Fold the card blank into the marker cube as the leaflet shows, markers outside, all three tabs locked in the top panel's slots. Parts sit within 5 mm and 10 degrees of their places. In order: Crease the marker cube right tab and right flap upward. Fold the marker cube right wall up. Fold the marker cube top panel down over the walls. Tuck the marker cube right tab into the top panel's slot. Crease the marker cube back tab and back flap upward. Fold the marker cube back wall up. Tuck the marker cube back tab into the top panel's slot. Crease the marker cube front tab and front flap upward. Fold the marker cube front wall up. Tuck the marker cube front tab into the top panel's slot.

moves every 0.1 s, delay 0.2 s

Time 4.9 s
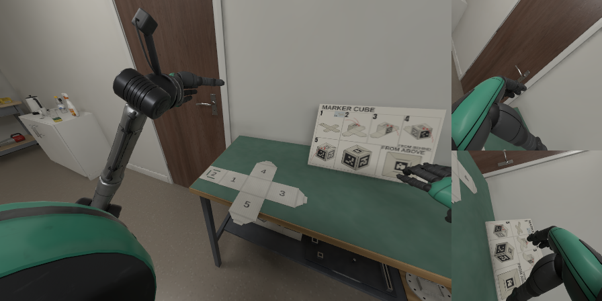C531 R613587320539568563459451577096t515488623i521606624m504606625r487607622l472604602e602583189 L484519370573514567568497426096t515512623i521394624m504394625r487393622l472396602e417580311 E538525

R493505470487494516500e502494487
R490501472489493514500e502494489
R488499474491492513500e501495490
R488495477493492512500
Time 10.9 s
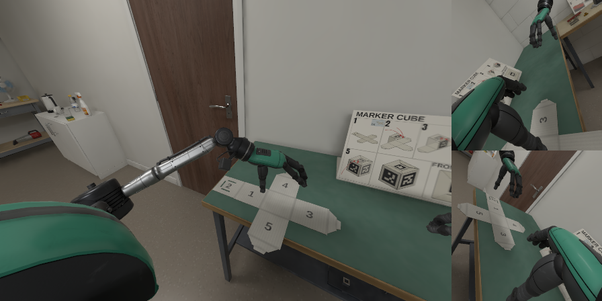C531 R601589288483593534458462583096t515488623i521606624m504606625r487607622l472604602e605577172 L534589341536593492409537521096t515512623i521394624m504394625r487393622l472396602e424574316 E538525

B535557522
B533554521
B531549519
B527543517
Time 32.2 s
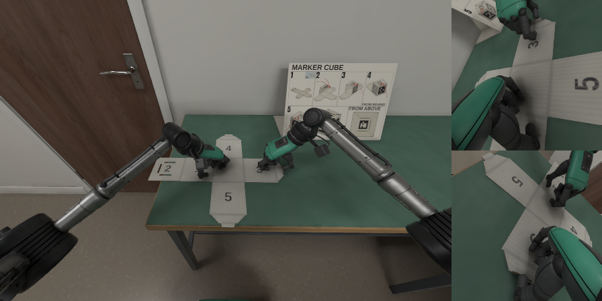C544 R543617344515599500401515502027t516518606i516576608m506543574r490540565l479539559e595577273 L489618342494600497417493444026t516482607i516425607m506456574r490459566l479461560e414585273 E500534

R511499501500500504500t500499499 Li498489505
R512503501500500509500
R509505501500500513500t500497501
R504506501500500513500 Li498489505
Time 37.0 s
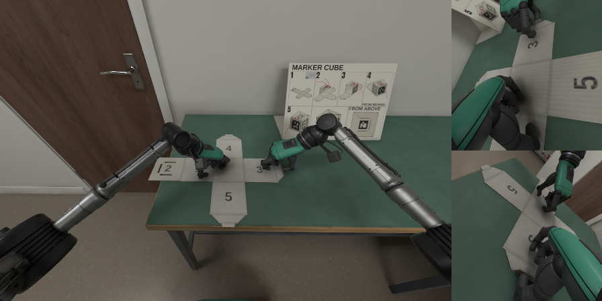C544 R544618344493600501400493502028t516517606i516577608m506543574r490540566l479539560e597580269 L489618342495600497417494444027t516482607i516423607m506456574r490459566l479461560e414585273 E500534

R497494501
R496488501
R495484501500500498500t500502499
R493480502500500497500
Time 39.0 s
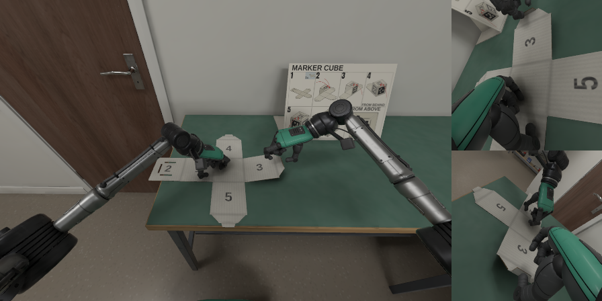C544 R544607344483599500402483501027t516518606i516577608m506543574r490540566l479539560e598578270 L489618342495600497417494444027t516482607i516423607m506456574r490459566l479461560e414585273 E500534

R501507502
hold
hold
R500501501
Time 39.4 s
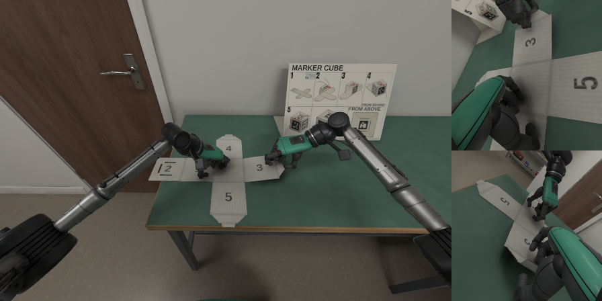C544 R544613344479598501402479501027t516518606i516577608m506543574r490540566l479539560e598581268 L489618342495600497417494444027t516482607i516423607m506456574r490459566l479461560e414585273 E500534

Li498487505
R500505501
R501511502
R500513502
R498509502
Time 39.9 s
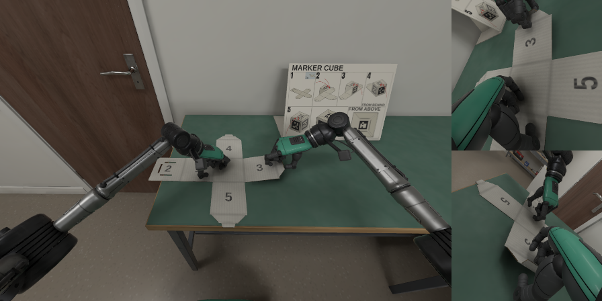C544 R544613344480598501402480501027t516518606i516577608m506543574r490540566l479539560e598581267 L489618342495600497417494444027t516482607i516423607m506456574r490459566l479461560e414585273 E500534

R495504501
R492502501
R490501502500500498500
R490500502500500495500
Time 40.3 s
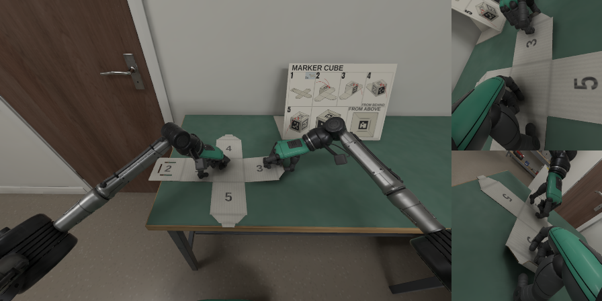C544 R543617344480598500402480501027t516518606i516577608m506543574r490540566l479539560e597582267 L489618342495600497417494444027t516482607i516423607m506456574r490459566l479461560e414585273 E500534

R492500502499500490500
R494501502499500486500
R496501502500500484500
R497502501500500484500
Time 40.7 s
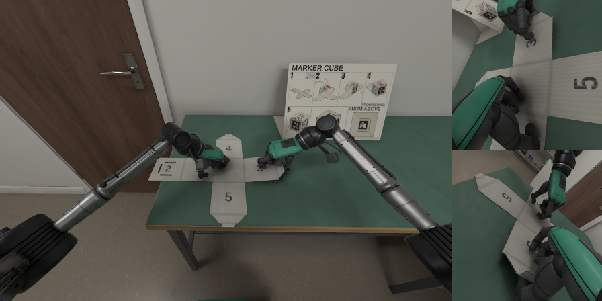C544 R540616344487599500401487501027t516518606i516577608m506543574r490540566l479539560e595581269 L489618342495600497417494444027t516482607i516423607m506456574r490459566l479461560e414585273 E500534

R498503501499500484500
R498505501499500483500t499501499
R496505501500500486500
R493504501i499502502e496495507
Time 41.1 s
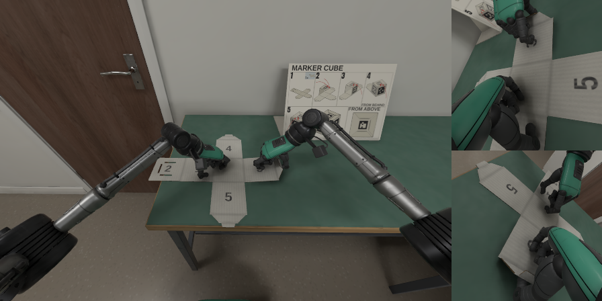C544 R539616344510600500401510502028t517517607i516575606m506543574r490540566l479539560e593578274 L489618342495600497417494444027t516482607i516423607m506456574r490459566l479461560e414585273 E500534

R490502501t499501499i499503503
R490502501499500499500
R494502501499500500500
R502500501500500502500t500501499i499504502
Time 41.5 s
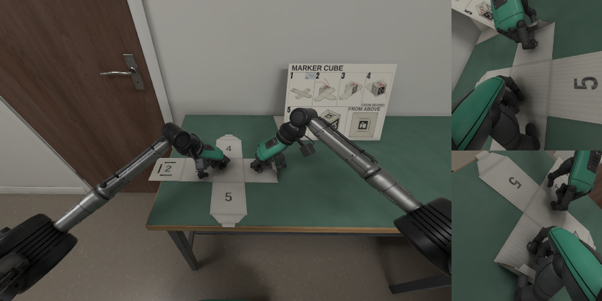C544 R538617344522598500402522502027t516517607i516575607m506543574r490540566l479539560e592576276 L489618342495600497417494444027t516482607i516423608m506456574r490459566l479461560e414585273 E500534

R509495503500500506500i499504501
R512488507500500511500i499503500
R513486511500500515500i500500499
R515488514500500517500i500498499
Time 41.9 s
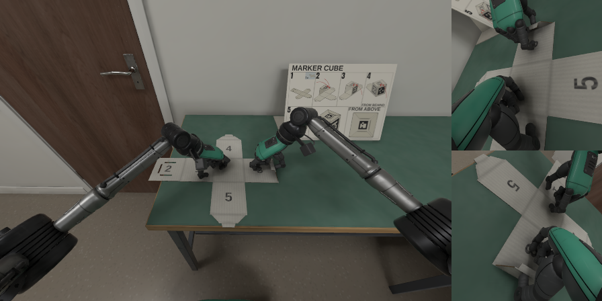C544 R537616344518598500402518502028t516518606i516578609m506543574r490540566l479539560e592576276 L489618342495600497417494444027t516482607i516423607m506456574r490459566l479461560e414585273 E500534

R515495514500500518500 Li497488505
R512503512500500517500t500499500
R508507509500500513500
Ri500500499 Li497488504
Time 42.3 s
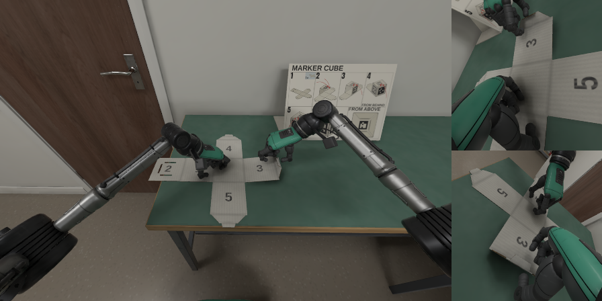C544 R542611348498600500400498502027t516518606i516577608m506543574r490540566l479539560e594576274 L489618342495600497417494444027t516482607i516423608m506456574r490459566l479461560e414585273 E500534

R501502502
Li497487504
hold
R499503502 L501504498
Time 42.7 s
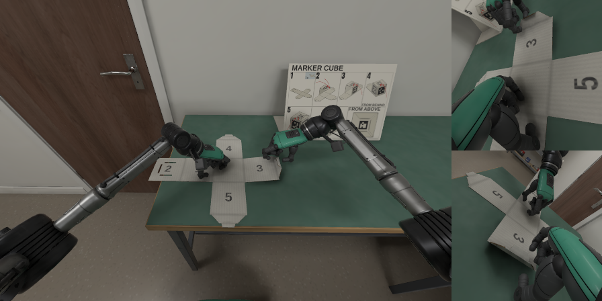C544 R544612351483599501401483502027t516518606i516577607m506543574r490540566l479539560e593578274 L489618342495600497417494444027t516482607i516423607m506456574r490459566l479461560e414585273 E500534

R498505501499500501500 L502491496
R496506501 L503486485
R496505500500500502500 L504489469i499500500
R496504498 L503495457i502510497
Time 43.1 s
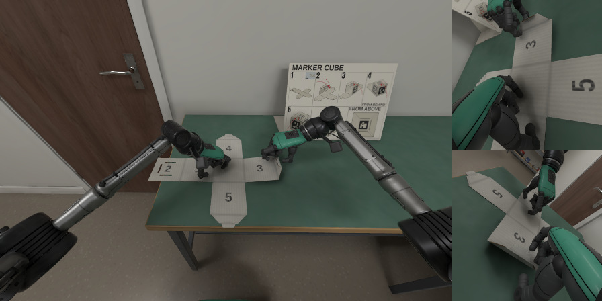C544 R543613350482598500402482502027t516518606i516577607m506543574r490540566l479539560e593578273 L489615340494600496417492444033t516482607i514412611m506456574r490459566l479461560e414585272 E500534

R496504498 L503498455i502511497
R495506499500500501500 L502504462i502508497
R496507499 L502512474
R494505500500500501500 L501515486
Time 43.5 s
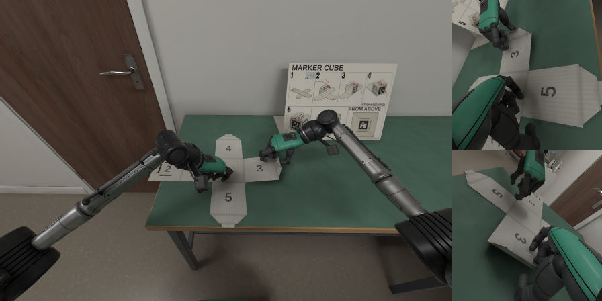C544 R541615350481598500402481502027t516518606i516577607m506543574r490540566l479539560e592579273 L491613323493600496418492444028t516482607i516421609m506456574r490459566l479461560e409587267 E500534

R490503500 L500514495i500501500
R487501500500500501500 L500511498
R487500500500500503500
R490499500500500503500
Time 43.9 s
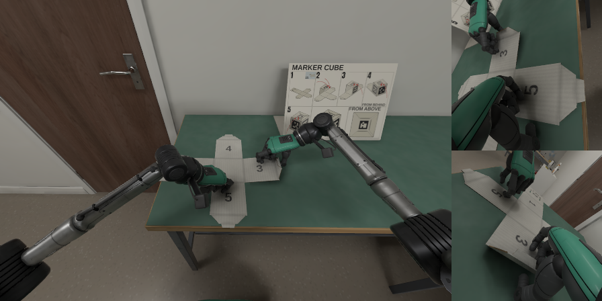C544 R538617350479598500402479502027t516518606i516577607m506543574r490540566l479539560e591580273 L491618318493600496418492444027t516482607i517424606m506456574r490459566l479461560e406588262 E500534

R496500500500500502500 Lt500501500
R499500500 Li499499503
hold
Rt501500500 Li499498504
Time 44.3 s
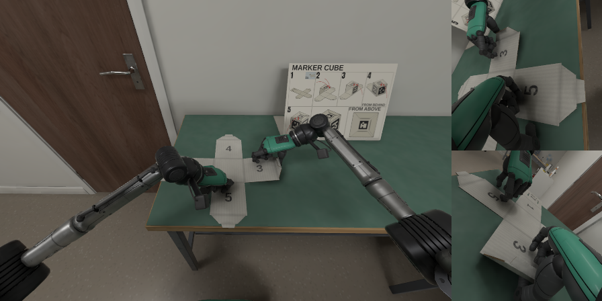C544 R534617350476597500403476502027t516518606i516577607m506543574r490540566l479539560e589581273 L491618318494600496418493444027t516482607i516424606m506456574r490459566l479461560e406589262 E500534

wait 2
R499499500 Li499497504
hold
Rt500499500
hold
R500500500 Li499496504
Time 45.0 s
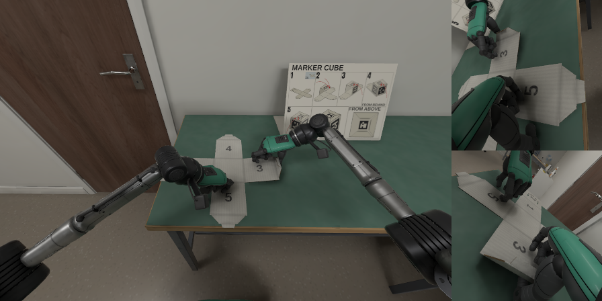C544 R534617350476597500403476502027t516518606i516577607m506543574r490540566l479539560e589581273 L491618318494600496418493444027t516483607i516425607m506456574r490459566l479461560e406589262 E500534

R500499500500500501500t499497502i499503502
R497492500500500506500t498490510i499508510
R494483500500500511500t498484516i499513518
R493474500501500512500t496483514i500513514 Li499495504
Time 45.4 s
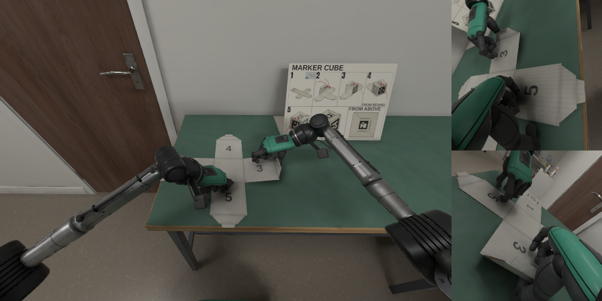C544 R534617350476597500403476502028t516517607i516577607m506543574r490540566l479539560e589581273 L491618318494600496418493444027t516483607i516425607m506456574r490459566l479461560e406589262 E500534

R492468500501500510500t495483506i501515506
R489465500500500508500t503487501i501512500
R485465501500500508500t503493500i500511499
R482468502500500508500t504496500
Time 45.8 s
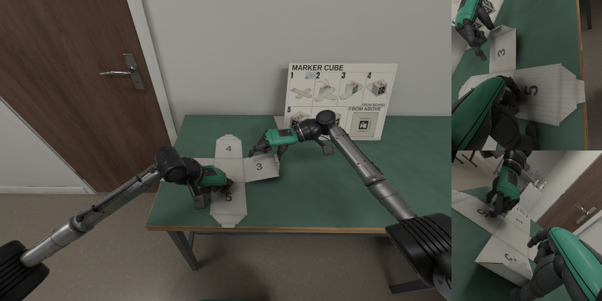C544 R531608350462593501407462501054t513499623i515593625m506543574r490540566l479539560e589582273 L491618318494600497418493444027t516483607i516424607m506456574r490459566l479461560e406589262 E500534

R479471501500500507500t501498500
R474476501e494496508 Li499494505
R470481501
R468486501 L499508499
